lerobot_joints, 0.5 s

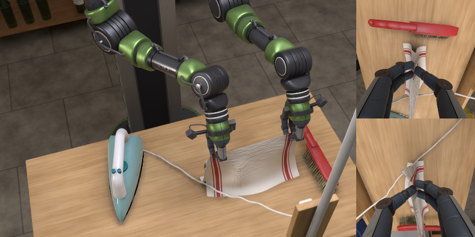R joints -34 20 80 -23 -67 -143, 576 64 174, 0 0 -100, -100 1 0, 0, tips 0 -6 144, 12 6 146, -12 7 145. L joints 9 8 96 6 -65 170, 579 287 172, 0 0 -100, 100 -1 0, 0, tips 0 5 146, 12 -11 146, -12 -10 147. Torso joints 813. Camera 1277 -198 1299, -60 13 -79, 28 96 -5
{"right_j1.pos": -33.9, "right_j2.pos": 20.2, "right_j3.pos": 79.8, "right_j4.pos": -23.1, "right_j5.pos": -66.8, "right_j6.pos": -142.9, "right_grip.pos": 0, "right_thumb_x.pos": 0.0, "right_thumb_y.pos": -6.2, "right_thumb_z.pos": 144.1, "right_index_x.pos": 11.5, "right_index_y.pos": 5.8, "right_index_z.pos": 145.9, "right_middle_x.pos": -11.5, "right_middle_y.pos": 6.7, "right_middle_z.pos": 144.9, "left_j1.pos": 8.7, "left_j2.pos": 8.0, "left_j3.pos": 96.3, "left_j4.pos": 6.5, "left_j5.pos": -64.6, "left_j6.pos": 170.1, "left_grip.pos": 0, "left_thumb_x.pos": 0.0, "left_thumb_y.pos": 4.7, "left_thumb_z.pos": 146.0, "left_index_x.pos": 11.5, "left_index_y.pos": -11.0, "left_index_z.pos": 146.3, "left_middle_x.pos": -11.5, "left_middle_y.pos": -9.8, "left_middle_z.pos": 146.7, "t1.pos": 812.9}

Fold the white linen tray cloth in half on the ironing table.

{"right_j1.pos": -33.1, "right_j2.pos": 21.9, "right_j3.pos": 82.5, "right_j4.pos": -22.3, "right_j5.pos": -70.7, "right_j6.pos": -146.0, "right_grip.pos": 0, "right_thumb_x.pos": 0.0, "right_thumb_y.pos": 20.5, "right_thumb_z.pos": 127.0, "right_index_x.pos": 11.5, "right_index_y.pos": -15.5, "right_index_z.pos": 134.3, "right_middle_x.pos": -11.5, "right_middle_y.pos": -11.5, "right_middle_z.pos": 135.4, "left_j1.pos": 8.7, "left_j2.pos": 10.0, "left_j3.pos": 99.3, "left_j4.pos": 5.8, "left_j5.pos": -69.8, "left_j6.pos": 170.8, "left_grip.pos": 0, "left_thumb_x.pos": 0.0, "left_thumb_y.pos": -26.4, "left_thumb_z.pos": 124.8, "left_index_x.pos": 11.5, "left_index_y.pos": 12.1, "left_index_z.pos": 134.3, "left_middle_x.pos": -11.5, "left_middle_y.pos": 14.8, "left_middle_z.pos": 134.3, "t1.pos": 812.9}
